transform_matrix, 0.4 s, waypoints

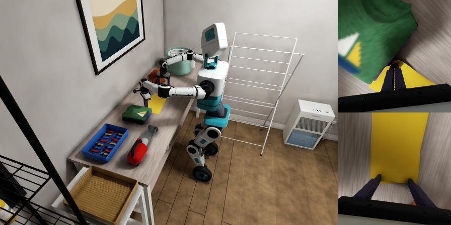R 538 -141 18, 0 0 -100, 100 2 0, 88. L 548 248 24, 0 0 -100, 76 -65 0, 4. Base. Camera -154 1512 1111, 28 -73 -62, -93 -36 0
right matrix: -0.022 1.000 -0.004 0.538 1.000 0.022 -0.002 -0.141 -0.001 -0.004 -1.000 0.018; gripper: 0.088
left matrix: 0.651 0.759 -0.005 0.548 0.759 -0.651 -0.004 0.248 -0.006 -0.001 -1.000 0.024; gripper: 0.004
base: 0.000 0.000 0.000

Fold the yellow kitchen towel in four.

right matrix: 0.109 0.994 -0.001 0.528 0.994 -0.109 -0.003 -0.130 -0.003 -0.001 -1.000 0.054; gripper: 0.085
left matrix: 0.698 0.716 0.001 0.561 0.716 -0.698 -0.004 0.235 -0.002 0.004 -1.000 0.059; gripper: 0.011
